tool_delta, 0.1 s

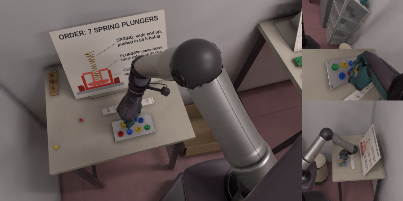R -84 857 364, 0 100 0, -49 0 -87, 1, tips 17 34 107, 19 56 108, 7 44 71, -10 41 63, -21 39 57. Base. Camera 898, -2 88 47, 100 2 0

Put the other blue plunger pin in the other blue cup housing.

R511480501500500500499t500501499i500498499m500500500r500500500l500500500 B500500500
